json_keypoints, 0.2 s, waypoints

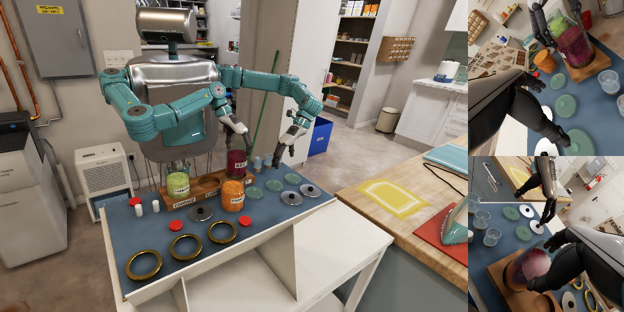R 401 111 1057, 0 0 -100, 93 37 0, 73, tips 16 4 125, 22 91 126, 4 92 125. L 502 262 1025, 0 0 -100, -27 96 0, 96, tips 16 12 123, 21 -106 124, 4 -106 125. Base. Camera 1086 -331 1480, -74 46 -49, 51 86 4
{"right": {"points": [401.0, 111.4, 1177.3, 358.2, 94.3, 1057.2, 444.3, 128.4, 1057.3], "thumb": [15.5, 4.1, 124.8], "index": [21.6, 91.3, 125.7], "middle": [4.2, 92.2, 125.4]}, "left": {"points": [502.8, 262.1, 1144.9, 486.8, 317.8, 1024.9, 517.8, 206.1, 1025.0], "thumb": [15.6, 12.1, 123.0], "index": [20.8, -105.8, 124.0], "middle": [4.0, -106.3, 125.5]}, "base": [0.0, 0.0, 0.000]}

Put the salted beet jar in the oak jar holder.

{"right": {"points": [400.5, 111.7, 1174.3, 364.3, 97.2, 1054.2, 437.4, 126.0, 1054.4], "thumb": [18.1, 46.9, 116.9], "index": [20.2, 62.0, 122.8], "middle": [4.9, 75.9, 123.4]}, "left": {"points": [502.0, 261.6, 1145.1, 486.1, 317.9, 1025.3, 517.2, 206.2, 1024.8], "thumb": [15.7, 12.2, 123.6], "index": [20.7, -106.1, 124.6], "middle": [4.1, -106.5, 125.4]}, "base": [-0.4, 0.8, 0.001]}
